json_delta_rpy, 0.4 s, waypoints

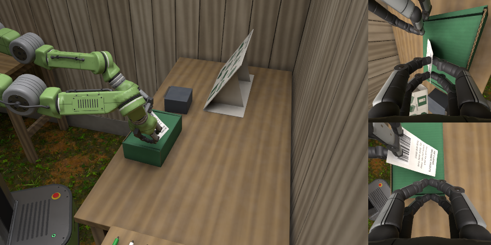R 648 -273 910, 26 37 -89, 82 -57 0, 0, tips 19 -8 145, 18 5 146, -18 9 146, -18 -4 146. L 653 -168 936, 54 -38 -75, -61 43 -66, 0, tips 18 9 145, 18 -3 143, -18 -4 144, -18 7 145. Base. Camera 535 -1131 1640, 21 76 -61, 96 -27 0

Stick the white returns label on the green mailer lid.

{"right": {"position": {"x": -0.3, "y": 2.5, "z": 3.1}, "thumb": {"thumb_x": 0.0, "thumb_y": 1.9, "thumb_z": -0.3}, "index": {"index_x": 0.0, "index_y": -3.0, "index_z": -1.0}, "middle": {"middle_x": 0.0, "middle_y": -3.3, "middle_z": -1.4}, "ring": {"ring_x": 0.0, "ring_y": 3.2, "ring_z": -1.5}}, "left": {"position": {"x": -16.2, "y": 11.7, "z": -39.0}, "rotation": {"roll": -2.4, "pitch": -3.9, "yaw": 0.1}, "thumb": {"thumb_x": 0.8, "thumb_y": -10.7, "thumb_z": -5.2}, "index": {"index_x": 0.0, "index_y": 15.1, "index_z": -8.5}, "middle": {"middle_x": 0.0, "middle_y": 18.0, "middle_z": -10.3}, "ring": {"ring_x": 0.0, "ring_y": -17.7, "ring_z": -8.7}}, "base": {"forward": 0.0, "left": -0.1, "turn_left": 0.0}}
